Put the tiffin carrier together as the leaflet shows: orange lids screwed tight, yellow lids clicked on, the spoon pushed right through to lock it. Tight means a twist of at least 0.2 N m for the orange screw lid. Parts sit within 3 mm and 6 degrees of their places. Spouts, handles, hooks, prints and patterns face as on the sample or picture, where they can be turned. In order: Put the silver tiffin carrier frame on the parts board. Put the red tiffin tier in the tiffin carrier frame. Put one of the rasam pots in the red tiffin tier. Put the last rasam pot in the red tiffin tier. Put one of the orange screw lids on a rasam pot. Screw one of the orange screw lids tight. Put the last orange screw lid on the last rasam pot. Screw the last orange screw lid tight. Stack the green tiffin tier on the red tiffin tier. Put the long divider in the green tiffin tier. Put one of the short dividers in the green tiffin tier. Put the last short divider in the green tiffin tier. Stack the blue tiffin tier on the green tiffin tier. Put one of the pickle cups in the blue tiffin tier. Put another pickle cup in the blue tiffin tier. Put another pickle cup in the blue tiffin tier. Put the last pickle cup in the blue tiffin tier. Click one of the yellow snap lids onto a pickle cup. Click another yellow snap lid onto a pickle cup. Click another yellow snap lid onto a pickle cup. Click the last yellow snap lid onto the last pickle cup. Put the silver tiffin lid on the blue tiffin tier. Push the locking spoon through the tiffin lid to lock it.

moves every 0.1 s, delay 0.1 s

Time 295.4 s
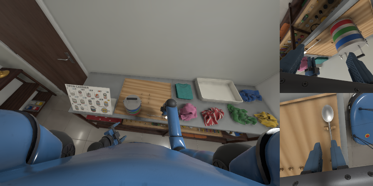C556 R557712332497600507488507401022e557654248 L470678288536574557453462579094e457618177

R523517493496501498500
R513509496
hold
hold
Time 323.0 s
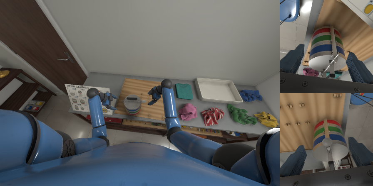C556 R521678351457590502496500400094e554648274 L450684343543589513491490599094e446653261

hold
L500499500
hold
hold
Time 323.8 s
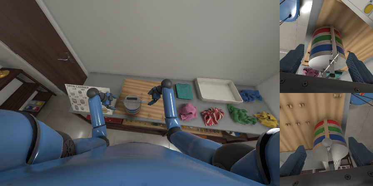C556 R521678351457590502496500400094e554648274 L450683343543589513491490599094e446653261

done
